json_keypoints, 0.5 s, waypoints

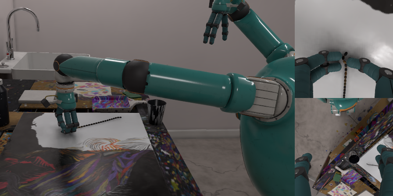R 304 -2 1232, 0 0 -100, 0 100 0, 126, tips 0 -75 146, 12 74 147, -12 74 147. L 639 415 896, 0 1 -100, 96 -26 -1, 8, tips 0 14 129, 12 -11 130, -12 -11 130. Camera -123 1069 1369, 52 -79 -32, -82 -57 7
{"right": {"points": [303.9, -1.7, 1352.4, 304.1, -74.6, 1232.3, 304.1, 71.5, 1232.4], "thumb": [0.0, -74.9, 145.6], "index": [11.5, 73.6, 146.7], "middle": [-11.5, 73.6, 146.7]}, "left": {"points": [638.8, 413.0, 1015.7, 652.0, 411.1, 895.6, 625.1, 418.4, 895.8], "thumb": [0.0, 13.6, 129.4], "index": [11.5, -11.4, 130.4], "middle": [-11.5, -11.3, 130.2]}}

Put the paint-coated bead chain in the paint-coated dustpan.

{"right": {"points": [304.0, -1.9, 1352.3, 304.1, -74.8, 1232.3, 304.2, 71.3, 1232.4]}, "left": {"points": [638.8, 412.9, 1024.6, 661.8, 408.4, 904.5, 615.4, 421.0, 904.8], "thumb": [0.0, 23.9, 129.3], "index": [11.5, -22.4, 130.6], "middle": [-11.5, -22.7, 130.5]}}
